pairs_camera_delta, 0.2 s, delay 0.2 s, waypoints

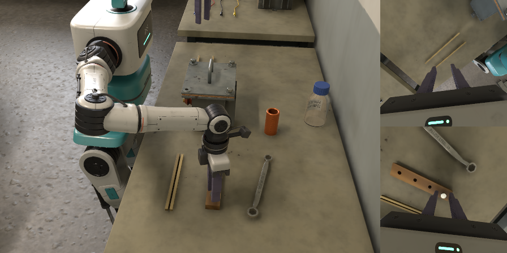R 68 190 1185, 0 81 59, 20 58 -79, 35. L 53 -456 1729, 0 81 58, -63 45 -63, 47. Base. Camera 1784, 0 -81 -59

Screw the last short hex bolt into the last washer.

R: position x=+0 y=+0 z=+0 rotation rx=+0.0 ry=-0.3 rz=-0.2 grip=-35 | L: position x=+0 y=+1 z=+0 rotation rx=+0.1 ry=-0.1 rz=-0.4 | base forward=+0 left=+0 turn_left=+0.0
